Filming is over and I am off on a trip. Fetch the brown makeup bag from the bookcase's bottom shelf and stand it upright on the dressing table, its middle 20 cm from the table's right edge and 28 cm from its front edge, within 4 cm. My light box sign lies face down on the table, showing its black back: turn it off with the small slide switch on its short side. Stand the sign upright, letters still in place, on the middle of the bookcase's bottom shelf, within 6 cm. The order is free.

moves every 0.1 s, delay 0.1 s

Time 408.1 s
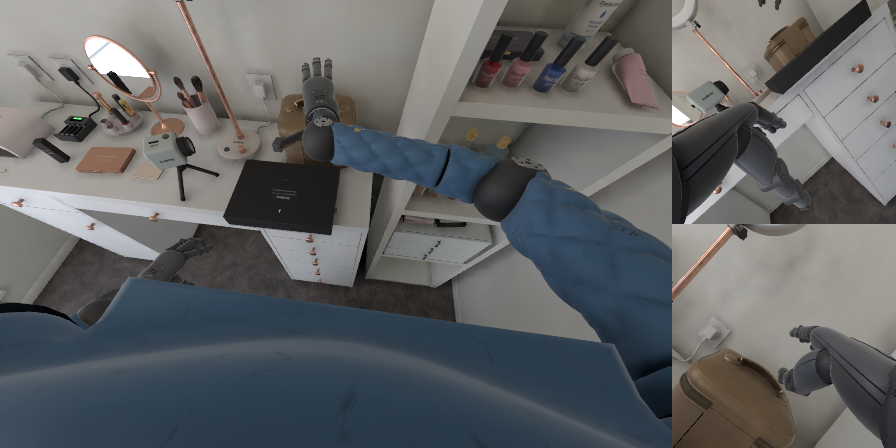C562 R491588380500575566492434575069t518552618i532632608m506642611r479636606e565566298 L404655301513592536469538413096t517513622i529398625m506393625r482393621e376570206

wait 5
R504489491498497498500t499468506i496461517m500456515r504457516
R508478482496493496500t499454506i496464517m500456513r504459516
R513468475495489494500t499451504i497470512m500463508r503470509
R515463470494486493500m500487500r501492501e537473504
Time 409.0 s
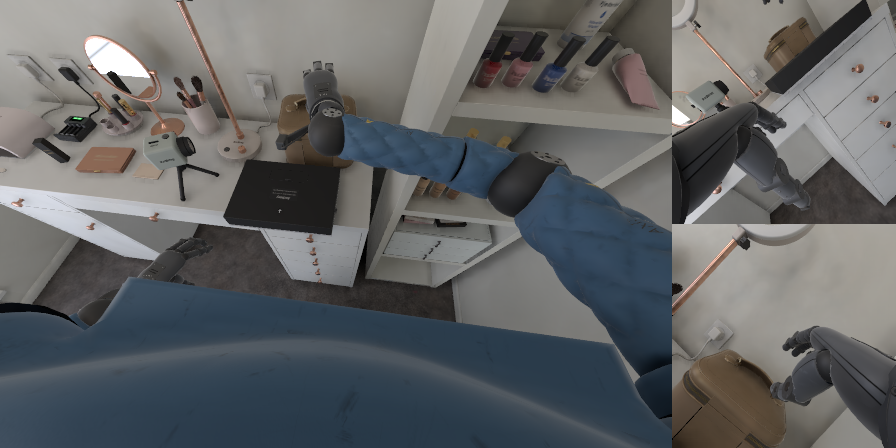C562 R493580373498578563481438576070t517512625i528598624m506600625r483597621e574562299 L404655301513592536469538413096t517513622i529398625m506393625r482393621e376570206

R515462467494484494500e539470502
R514464467494483496500e538472498
R514466468495482498500t500499499e539476494
R515467469497482499500e538477491
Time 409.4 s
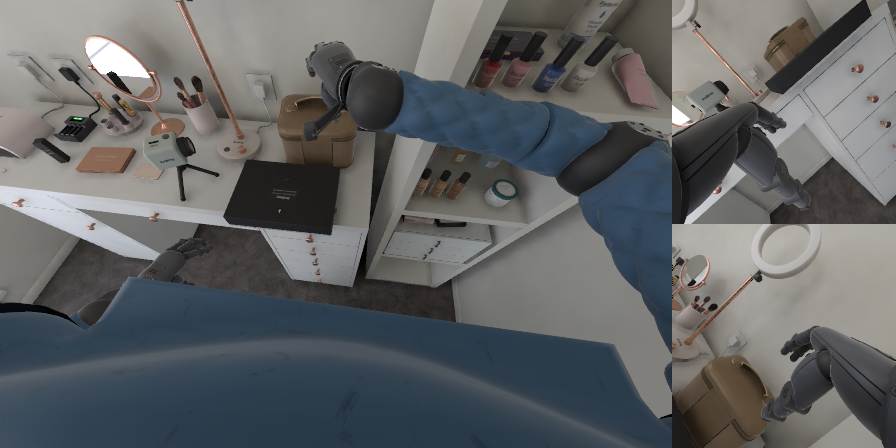C562 R499565359489583555458446573081t517498624i528595625m506596625r483596621e591550298 L404655301513592536469538413096t517513622i529398625m506393625r482393621e376570206

R515471469498482500500e537480488
R515473471498482502500e536483485
R516477473499482504500e537487481
R517480474500482505500
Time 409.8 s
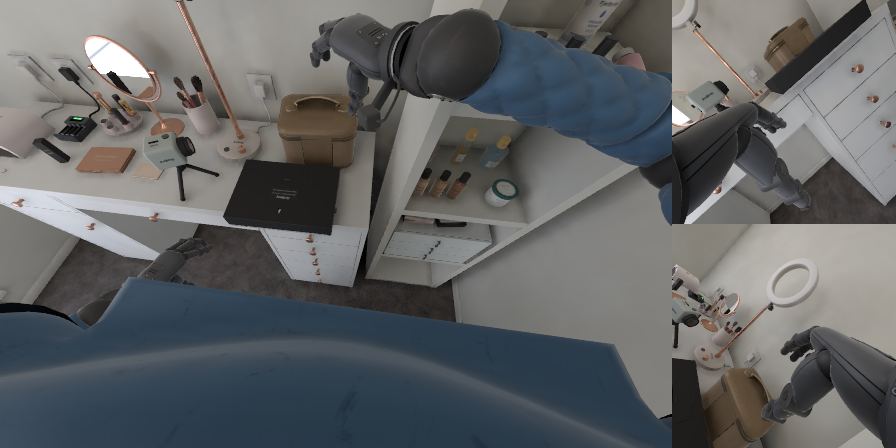C561 R505554346473583548441446560081t517498623i528595625m506596625r483596621e607542292 L404655301513592536469538413096t517513622i529398625m506393625r482393621e376570206

R517484475502482506500
R517489477502483507500
R518494479503484508500
R518498481505485509500
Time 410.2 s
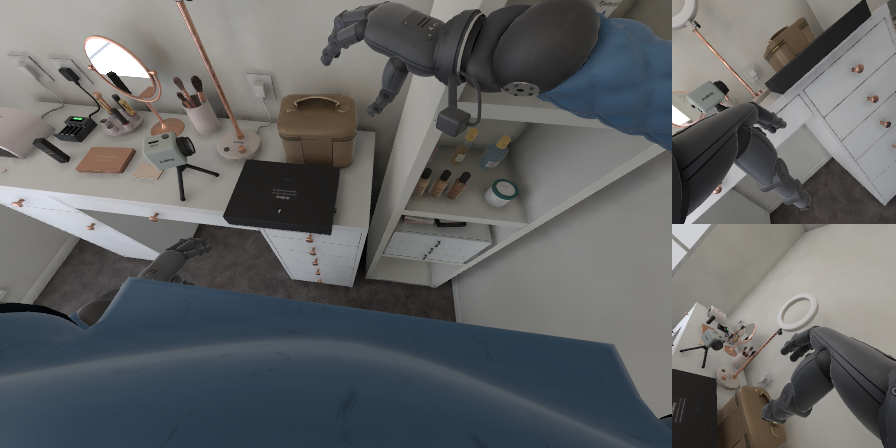C561 R511549336454578542433438541081t517498623i528595625m506596625r483596621e622540280 L404655301513592536469538413096t517513622i529398625m506393625r482393621e376570207

R517504483506486510500
R515508484507488511500
R512513486508491513500
R508518487509493514500
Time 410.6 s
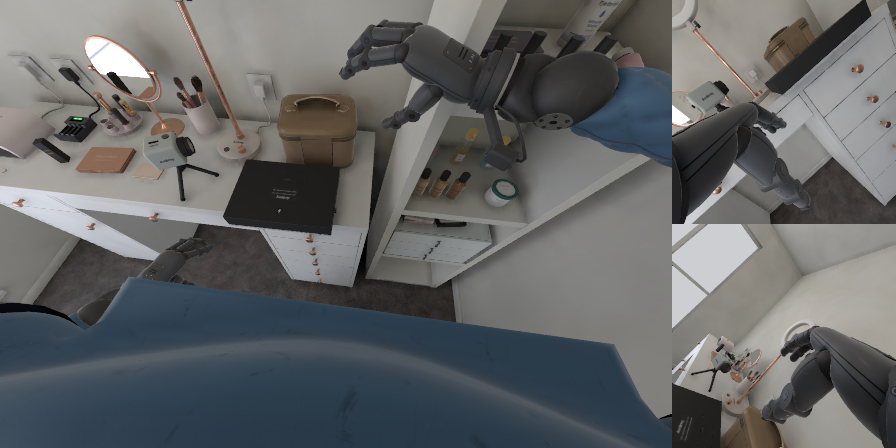C561 R517552330434564540439424522081t517498623i528595625m506596625r483596621e631541269 L404655301513592536469538413096t517513622i529398625m506393625r482393621e376570207

R501522487510495513500e502529490
R496523488510499512500e496540492
R490524488509502512500e491549492
R484526488509504512500e484557490
